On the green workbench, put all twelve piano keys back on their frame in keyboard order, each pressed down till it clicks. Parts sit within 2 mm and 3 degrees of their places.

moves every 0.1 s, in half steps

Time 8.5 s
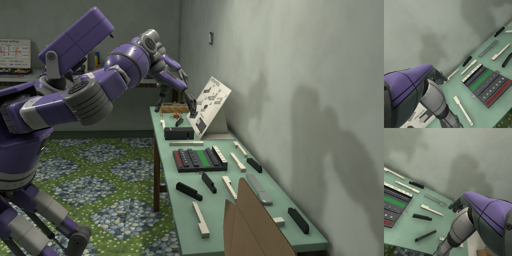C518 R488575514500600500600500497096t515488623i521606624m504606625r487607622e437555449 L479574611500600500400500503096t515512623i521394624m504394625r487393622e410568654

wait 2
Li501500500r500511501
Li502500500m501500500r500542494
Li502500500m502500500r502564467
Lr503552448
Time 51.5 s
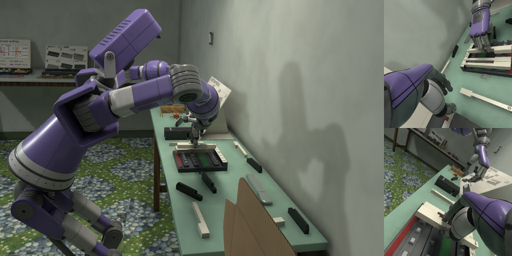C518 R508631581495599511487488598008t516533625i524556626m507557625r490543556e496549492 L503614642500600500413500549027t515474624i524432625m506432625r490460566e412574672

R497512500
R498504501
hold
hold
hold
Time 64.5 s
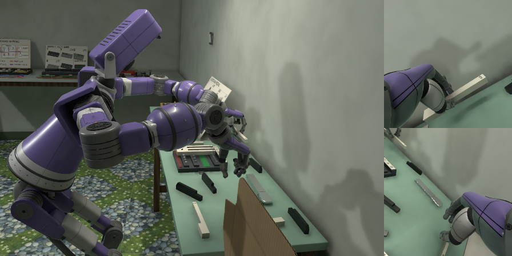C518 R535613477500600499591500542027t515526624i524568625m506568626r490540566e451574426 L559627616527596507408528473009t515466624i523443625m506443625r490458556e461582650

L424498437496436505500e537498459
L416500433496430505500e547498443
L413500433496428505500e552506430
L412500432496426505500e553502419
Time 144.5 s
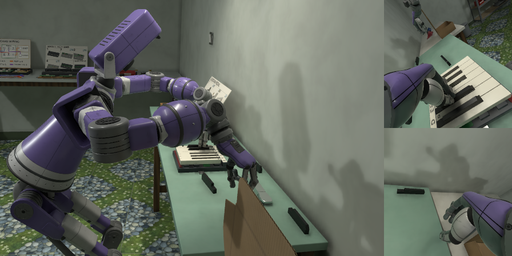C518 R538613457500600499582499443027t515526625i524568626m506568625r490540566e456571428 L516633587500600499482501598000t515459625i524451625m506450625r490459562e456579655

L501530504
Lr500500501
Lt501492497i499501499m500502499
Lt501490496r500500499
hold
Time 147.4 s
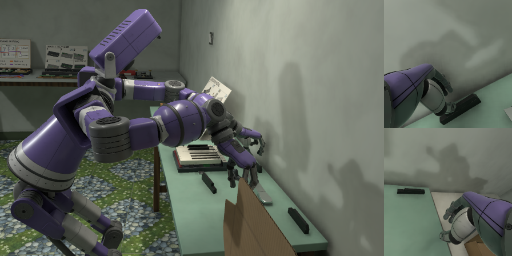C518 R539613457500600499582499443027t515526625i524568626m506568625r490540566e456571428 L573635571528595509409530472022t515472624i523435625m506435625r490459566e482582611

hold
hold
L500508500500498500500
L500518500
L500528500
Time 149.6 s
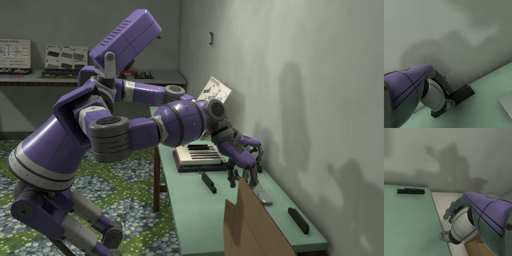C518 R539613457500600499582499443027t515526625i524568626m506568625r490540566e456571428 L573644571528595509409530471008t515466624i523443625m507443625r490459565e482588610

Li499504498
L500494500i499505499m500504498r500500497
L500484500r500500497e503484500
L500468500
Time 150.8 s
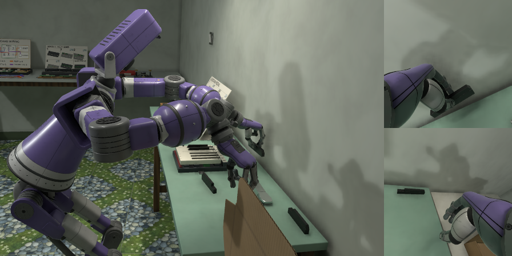C518 R539613457500600499582499443027t515526625i524568626m506568625r490540566e456571428 L573625571528595509409530471007t515465624i523443625m507443624r490458556e482576612

hold
hold
L500496500
L498492501500502500500
L488492501500510503500
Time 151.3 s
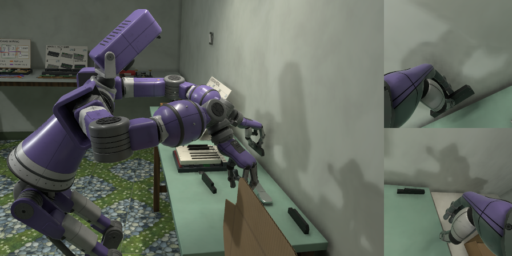C518 R539613457500600499582499443027t515526625i524568626m506568625r490540566e456571428 L573625571528595509409530472007t515465624i523443625m507443624r490458556e482576612

L475494504498522504500
L456498509498540507500
L439500509497556510500
L427500511499566511500e453486599
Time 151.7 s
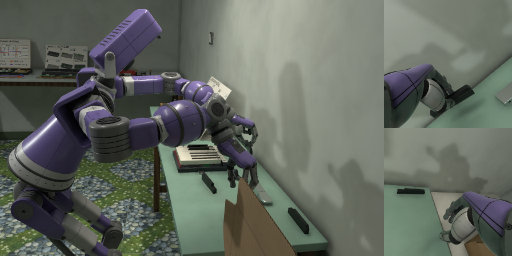C518 R539613457500600499582500443027t515526625i524568626m506568625r490540566e456571428 L562624572524597499403524502007t515465624i523443625m507443624r490458556e477575627

L420500511498572514500e452480588
L417500511499576516500
L420500508502576516500
L422500510504574515500
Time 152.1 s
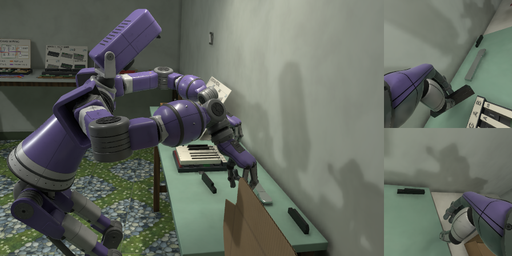C518 R539613457500600499582500443027t515526625i524568626m506568625r490540566e456571428 L545624574511599491416514552007t515465624i523443625m507443624r490458556e467571642

L422498507504574512500
L419498507506574511500
L421500505507574512500
L425500505509572511500
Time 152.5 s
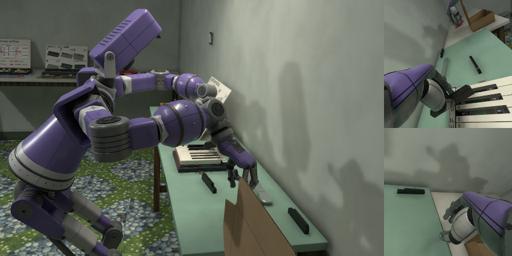C518 R539613457500600499582499443027t515526625i524568626m506568625r490540566e456571428 L528624575500600493453506588007t515465624i523443625m507443624r490458556e463575648

L432504504509566508500e500512500
L448516505506548505500e502508499
L467526503504530505500
L483530501502514503500
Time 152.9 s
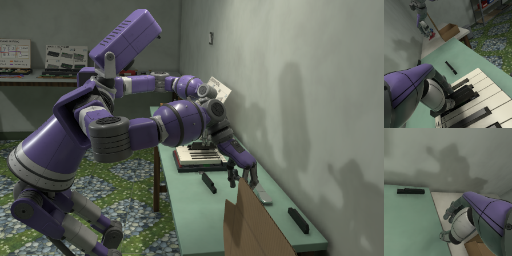C518 R539613457500600499582499443027t515526625i524568626m506568625r490540566e456571428 L518627576496600498482501598007t515465624i523443625m507443624r490458556e462578648

L494524499
L499516498501502502500
hold
L500500500
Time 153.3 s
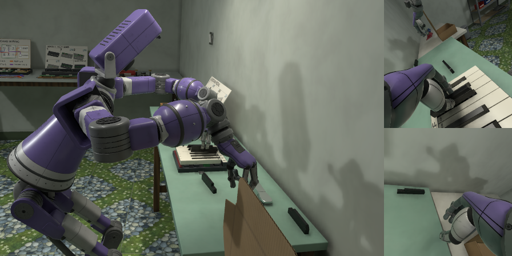C518 R539613457500600499582499443027t515526625i524568626m506568625r490540566e456571428 L518630576495600499483500599007t515465624i523443625m507443624r490458556e463580648

hold
hold
L501504502497498500500
L500508503
L500510503497500500500
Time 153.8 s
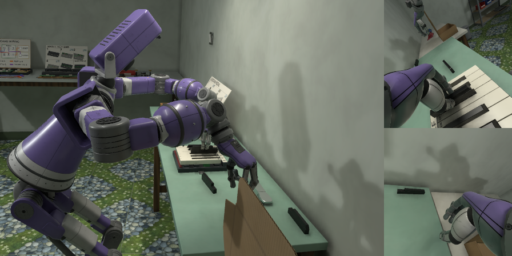C518 R539613457500600499582499443027t515526625i524568626m506568625r490540566e456571428 L518631576495600497482502598007t515465624i523443625m507443624r490458556e462580648

L500508500
L500506497
hold
L501502494
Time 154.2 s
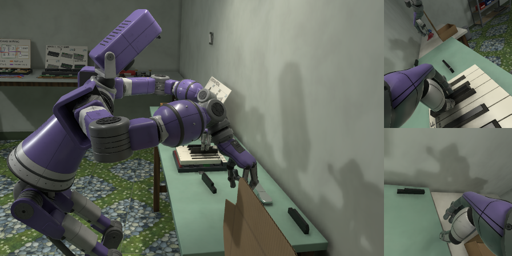C518 R539613457500600499582499443027t515526625i524568626m506568625r490540566e456571428 L518632576495600497483502598007t515465624i523443625m507443624r490458556e462581648

hold
L500504500494500499500m499503499r500499500
L496506505488500497500
L495506509479500496500
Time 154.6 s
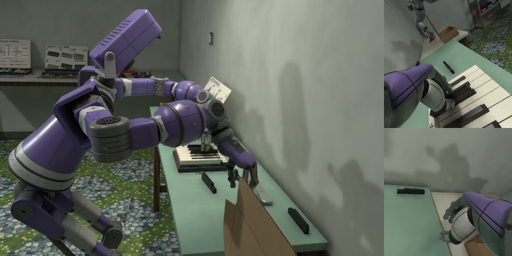C518 R539613457500600499582499443027t515526625i524568626m506568625r490540566e456571428 L518633576497600491483508598007t515465624i523443625m506443625r490457556e461583649

L495506514474498495500
L496508511480498497500
L496510505492500499500
hold
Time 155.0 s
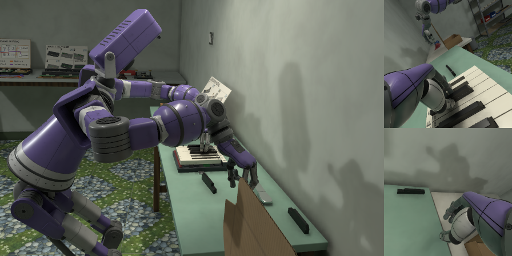C518 R539613457500600499582499443027t515526625i524568626m506568625r490540566e456571428 L517635577499598480483520596007t515465624i523443625m506443625r490457556e457588653

L500504500
hold
hold
L500498500m500503499
Lt500496499i500502499m500501500
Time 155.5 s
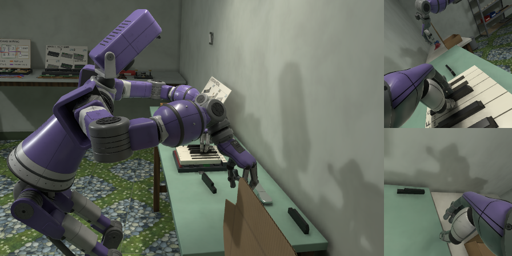C518 R539613457500600499582499443027t515526625i524568626m506568625r490540566e456571428 L517635577499598480482520596007t515465624i523443625m506443625r490457556e457589653

L500498500t500501500i500499500m500499500
Li500499500
Lt500502500i500498500m500498500
Li500498500m500498500
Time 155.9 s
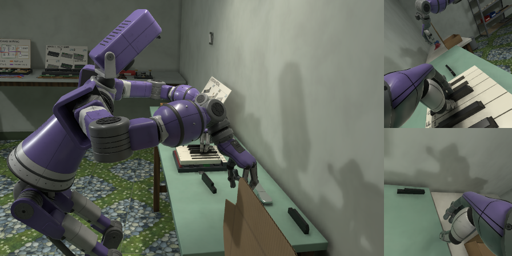C518 R539613457500600499582499443027t515526625i524568626m506568625r490540566e456571428 L517634577499598480482520596011t515467624i523441625m506441625r490457556e457589653

hold
Li500497500m500498500r500501503
Lt500501500m500498500r500501505
Lr500501505
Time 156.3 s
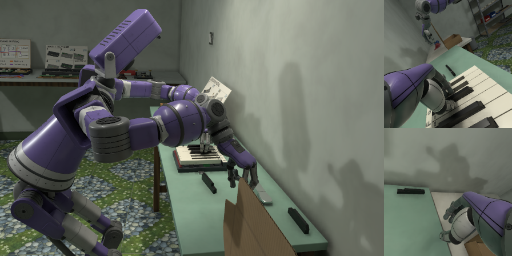C518 R539613457500600499582499443027t515526625i524568626m506568625r490540566e456571428 L517634577499598480482520596015t515468624i523438625m506438625r490458559e457589653

L500494500t500496500i500505500m500504500r500502508
L500486500t500496500i500505500
L500482500504500499500i500505500m500505500e504480499
L502486499514500499500t500497500i500505500m500505500
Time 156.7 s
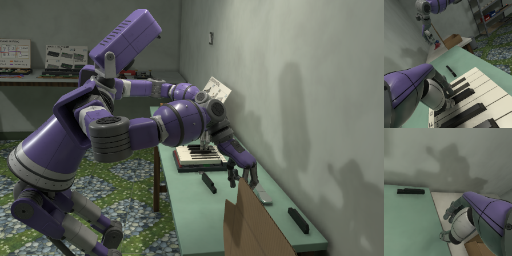C518 R539613457500600499582499443027t515526625i524568626m506568625r490540566e456571428 L517632577499598482482517597006t515464624i523443625m506443625r490460566e457587653

L503492498522500499500i500505500m500505500
L504498499524498499500t500497501i500505500m500505500
L503502500522498499500t500497501i500504500m500504500
L500502500514500499500t500496500
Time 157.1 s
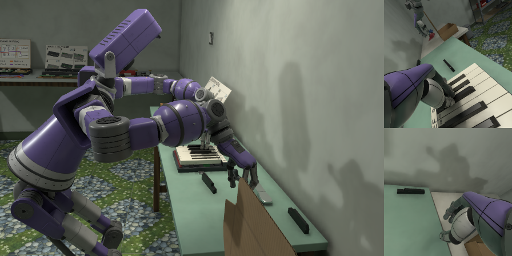C518 R539613457500600499582499443027t515526625i524568626m506568625r490540566e456571428 L518632577500600498482502598000t515461625i524448626m506449625r490460566e460581650

L500506500t500497499i500502499
L500510500t500493498i499504499m500503499r500500499
L500514500t501489496i499505498m500505497r500500497
L500516500t501491497m500505498
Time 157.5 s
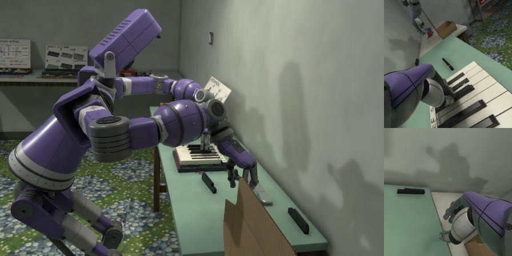C518 R539613457500600499582499443027t515526625i524568626m506568625r490540566e456571428 L518633577500600499482501598000t515458624i523451625m506450625r490459564e461581650

L500520500t501496499i500501499m500502499r500500497
L501526502r500500497
L500528503
L501528504r500499498
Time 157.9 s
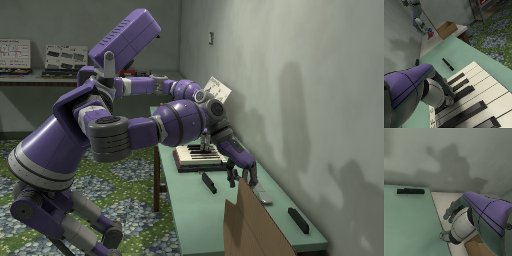C518 R538613457500600499582499443027t515526625i524568626m506568625r490540566e456571428 L518633577501600498482502598000t515460625i523452624m506452624r490459560e461582650

hold
Lt501491497i499501500m500502499
Lt501487495i499503499m499503498r500499499
L499522506t501489496i499501500m499502499r500500499
L500508507t501499498i501494501m500494500r500501502e502494499
L502490506t501510500i502485502m501487501r500501505e501484502
L501470502t501515501i501483501m501484501r500501506
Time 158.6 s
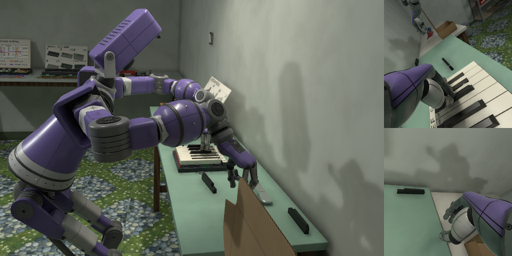C518 R539613457500600499582499443027t515526625i524568626m506568625r490540566e456571428 L518633577500600499482501598000t515460623i524447625m506446624r490459562e461580650

L498460494502494499500i500486500m500487501
L499468483502484499500
L503490468500468500500
L505500448500450500500
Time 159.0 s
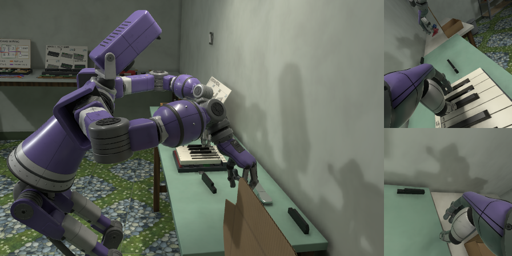C518 R539613457500600499582499443027t515526625i524568626m506568625r490540566e456572428 L518627575500600500474500597025t515473625i524433625m506433625r490460566e461576650

L506498435500436500500
L504498426500430500500
L503500425499430498500e536482452
L504500424499428498500e545496437
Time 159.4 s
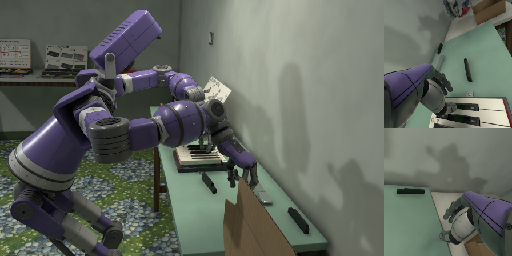C518 R539613457500600499582499443027t515526625i524568626m506568625r490540566e456572428 L519627560500600501430499571026t515474625i524433625m506433625r490460566e467570643

L506500420499420498500
L508498418499418498500
L507500417499420498500
L507500417500420500500e546492363
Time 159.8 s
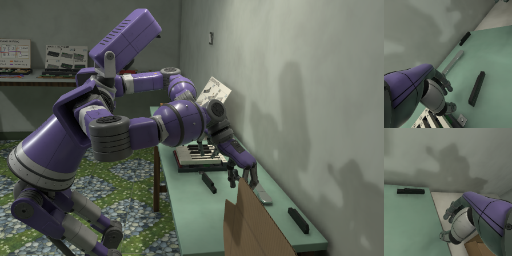C518 R539613457500600499582499443027t515526625i524568626m506568625r490540566e456571428 L521627543500600499402500521026t515474625i524433625m506433625r490460566e479570622

L506502422502422499500
L503504432502432499500
L501512446502448499500e512538400
L502526466500468500500e505548438
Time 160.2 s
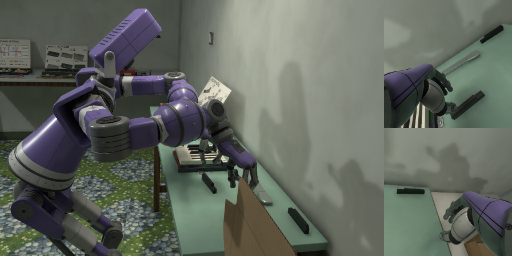C518 R539613457500600499582499443027t515526625i524568626m506568625r490540566e456571428 L522627530500600499403500477026t515474625i524433625m506433625r490460566e484572596

L501538484500484500500e501548469
L501534494e500538487
L500526500e500530497
L500512500500500500500e500516500
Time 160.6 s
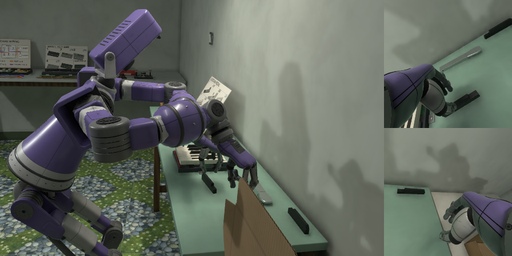C518 R539613457500600499582500443027t515526625i524568626m506568625r490540566e456571428 L522635526500600500406500467026t515474625i524433625m506433625r490460566e484580592

hold
hold
L500502500
L498510501
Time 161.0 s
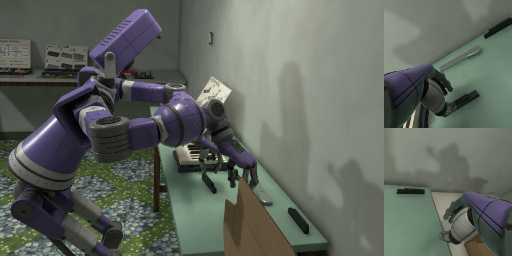C518 R539613457500600499582499443027t515526625i524568626m506568625r490540566e456571428 L522635526500600500406500467026t515474625i524433625m506433625r490460566e484581592

L498518501
L497526500e499526498
L499530498e496542498
L500530500
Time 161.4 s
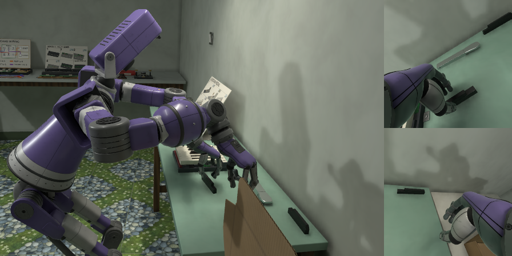C518 R539613457500600499582499443027t515526625i524568626m506568625r490540566e456571428 L521641526500600500406500467026t515474625i524433625m506433625r490460566e484586592

L501524502
L500516500
L500508500
L500504500
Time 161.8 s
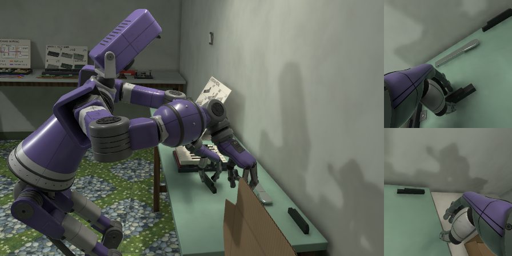C518 R539613457500600499582499443027t515526625i524568626m506568625r490540566e456571428 L522644526500600500406500466026t515474625i524433625m506433625r490460566e483589592

hold
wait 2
Lt500493499i500504500m500505500
hold
Lt500494500i500504500m500505500
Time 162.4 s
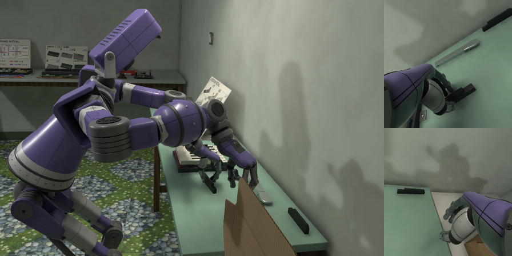C518 R539613457500600499582499443027t515526625i524568626m506568625r490540566e456571428 L522644526500600500406500467018t515469624i524436625m506437625r490460566e483589592

Lt500496500i500504500m500505500
Li500504500m500505500
Lt500496500i500504500m500505500
Lt500496500i500505500m500505500
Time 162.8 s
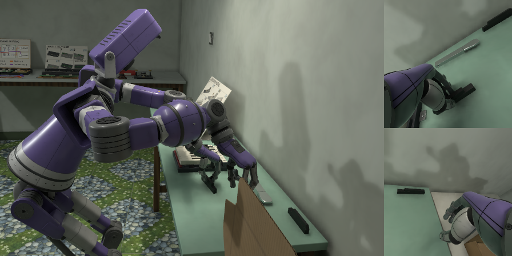C518 R539613457500600499582499443027t515526625i524568626m506568625r490540566e456571428 L522644526500600500406500467010t515466624i524440625m506441625r490460566e483589592

Lt500501500i500505500m500500499
Lt500499499i500501500m500501499
Lt500493498i499501499m500503499
Lt501488497i499502499m500505499r500500497
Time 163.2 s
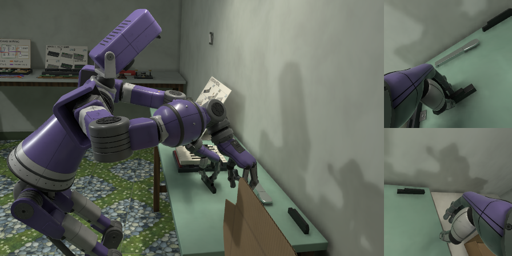C518 R539613457500600499582499443027t515526625i524568626m506568625r490540566e456571428 L522644526500600500406500467009t515466624i524442625m506442625r490460566e483589592

Lt501486496i499504498m500506497
L500496500t501488496i499505498m500507497r500500497
L500486500r500500497
L500468500m499507497
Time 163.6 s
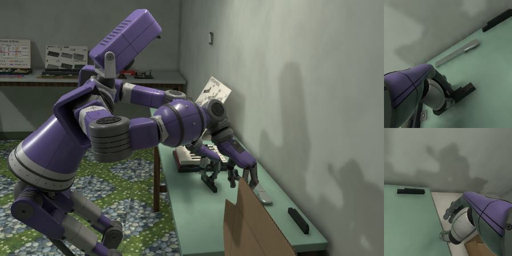C518 R539613457500600499582499443027t515526625i524568626m506568625r490540566e456571428 L522643526500600500406500467006t516464624i524442625m507443625r490460562e483588592

L500450500r500500497
L500440500
L500436500r500499497e503464498
L500444500e503460498
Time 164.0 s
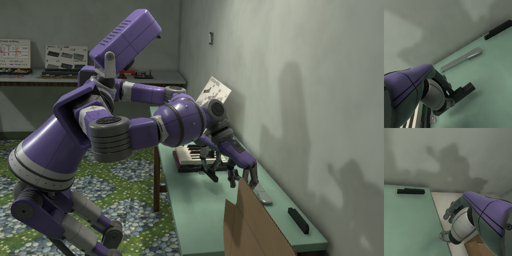C518 R539613457500600499582499443027t515526625i524568626m506568625r490540566e456571428 L522631526500600500406500467006t516464624i524442625m506443625r490459559e484583593

L500458500e502464499
L500478500r500499498e500476497
L500490500
hold
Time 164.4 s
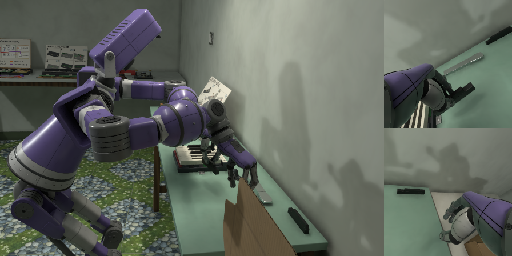C518 R539613457500600499582499443027t515526625i524568626m506568625r490540566e456571428 L522625526500600500406500467006t516464624i524442625m506443625r490458557e484577593

hold
hold
L500498500
L501494502
L500494510501492502500e500482500
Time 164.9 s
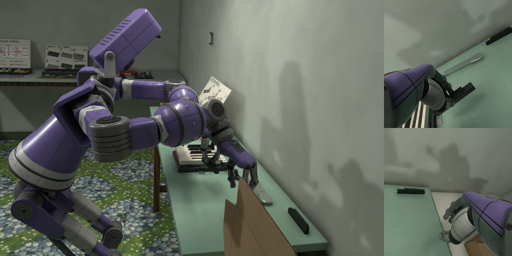C518 R539613457500600499582499443027t515526625i524568626m506568625r490540566e456571428 L522624527500600500406500466006t516464624i524442625m506443625r490458556e484577593

L499496521501480502500e500476503
L499498541500464503500e500488510
L498500560496448505500e499484518
L496500574496436505500e498482524
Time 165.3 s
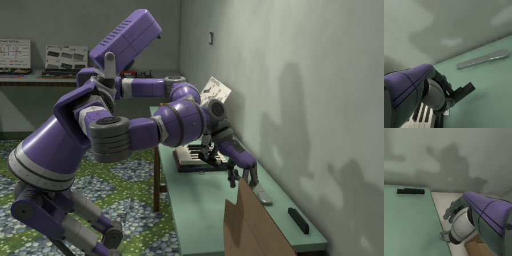C518 R539613457500600499582499443027t515526625i524568626m506568625r490540566e456571428 L521624535498600498417497444006t516464624i524442625m506443625r490458556e484573595

L495498579496432505500e498480527
L496500584495430504500e496470534
L496500584494428505500e494456535
Re500502500 L496500586494426505500t500489497r500499500e490452536
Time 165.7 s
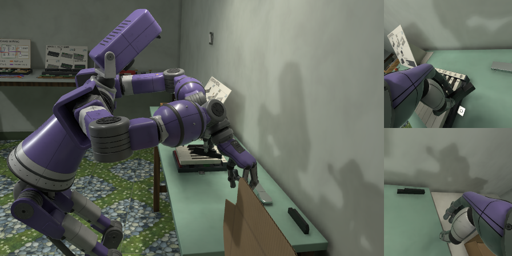C518 R539613457500600499582500443027t515526625i524568626m506568625r490540566e456571428 L520624554497600492461491408006t516464624i524442625m506443625r490458556e483567602

L495500582495428504500e487454535
L496498576494434502500e487458533
L496504566496444501500e488468530
L497516545497462500500e491484522
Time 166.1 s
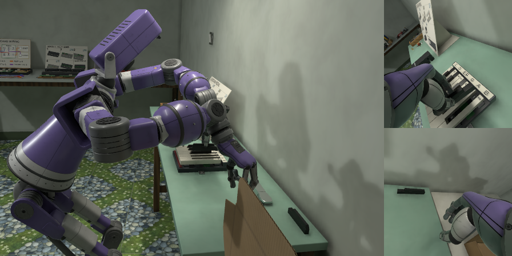C518 R539613457500600499582499443027t515526625i524568626m506568625r490540566e456571428 L519625569502599488505487401007t516464625i524442625m506443625r490457556e480559609

L500526526498478501500
L500528510498490501500
L500522503
L500512500m500508496
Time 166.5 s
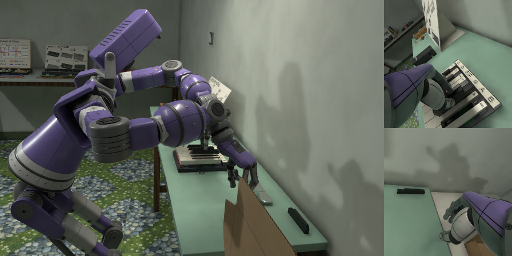C518 R539613457500600499582499443027t515526625i524568626m506568625r490540566e456571428 L519630571502599487512486402007t516464625i524442625m506443625r490457556e480560611

hold
L500500500
hold
hold
L500504500
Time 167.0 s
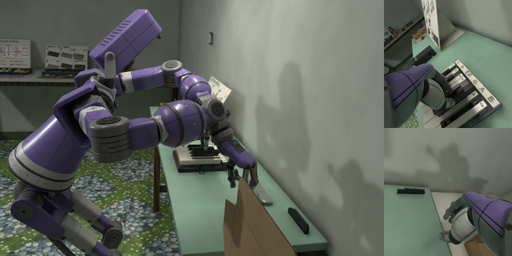C518 R539613457500600499582499443027t515526625i524568626m506568625r490540566e456571428 L519630571502599487511487402006t516464625i523442625m507444625r490457556e480561611

L500508500
L500510500
L500508500
L498506501
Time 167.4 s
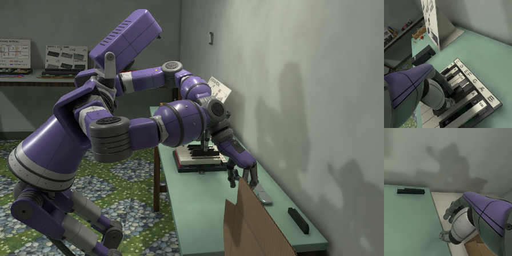C518 R539613457500600499582499443027t515526625i524568626m506568625r490540566e456571428 L519632571502599487511487402006t516464625i523442625m507444625r490457556e481562611

L498504504
L499502506
hold
L499504498504500502500i500504499
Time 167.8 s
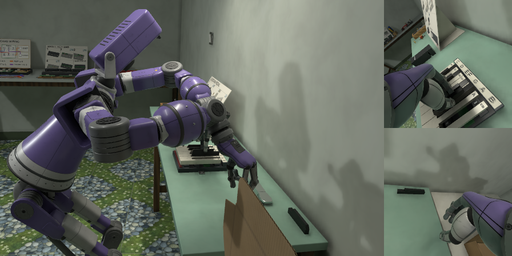C518 R539613457500600499582499443027t515526625i524568626m506568625r490540566e456571428 L519632572502599487511486402006t516464625i523442625m507444625r490457556e480562612

L498506494511500501500
L497506490520500503500
L500504487525500503500
L500506490521500504500
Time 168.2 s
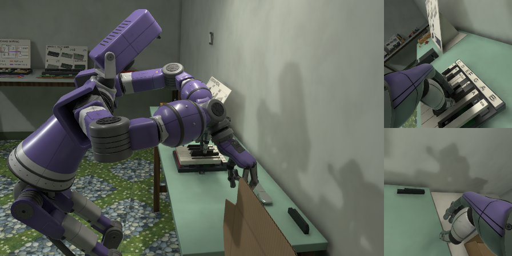C518 R539613457500600499582499443027t515526625i524568626m506568625r490540566e456571428 L518633570500600499511499401007t516464625i524442625m507444625r490457556e482563604

L499508496
L500508500
L500504500
hold
